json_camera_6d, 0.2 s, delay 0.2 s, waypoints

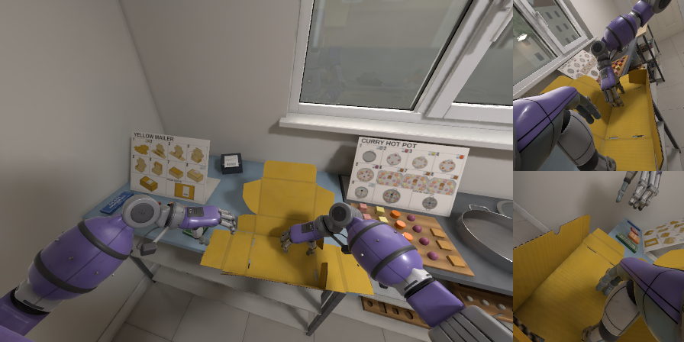R 143 281 603, -2 80 60, -99 -11 12, 62, tips 15 8 124, 21 85 126, 4 86 125, -12 86 122. L -112 194 511, 24 72 65, -90 41 -12, 66, tips 15 -6 124, 21 -87 125, 4 -88 125, -12 -88 122. Base. Camera 1395, 0 -80 -60
{"right": {"position": [0.143, 0.281, 0.603], "rotation": [-0.163, 0.589, -0.792, -0.986, -0.115, 0.118], "gripper": 0.062, "thumb": [0.015, 0.008, 0.124], "index": [0.021, 0.085, 0.126], "middle": [0.004, 0.086, 0.125], "ring": [-0.012, 0.086, 0.122]}, "left": {"position": [-0.112, 0.194, 0.511], "rotation": [0.350, 0.562, -0.749, -0.905, 0.410, -0.115], "gripper": 0.066, "thumb": [0.015, -0.006, 0.124], "index": [0.021, -0.087, 0.125], "middle": [0.004, -0.088, 0.125], "ring": [-0.012, -0.088, 0.122]}, "base": [0.000, 0.000, 0.000]}

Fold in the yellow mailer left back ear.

{"right": {"position": [0.143, 0.299, 0.617], "rotation": [-0.164, 0.591, -0.790, -0.986, -0.116, 0.119], "gripper": 0.062, "thumb": [0.015, 0.008, 0.124], "index": [0.021, 0.085, 0.126], "middle": [0.004, 0.086, 0.125], "ring": [-0.012, 0.086, 0.122]}, "left": {"position": [-0.111, 0.194, 0.512], "rotation": [0.348, 0.562, -0.750, -0.906, 0.407, -0.115], "gripper": 0.066, "thumb": [0.015, -0.008, 0.124], "index": [0.021, -0.087, 0.125], "middle": [0.004, -0.087, 0.125], "ring": [-0.012, -0.088, 0.122]}, "base": [0.001, 0.000, 0.000]}
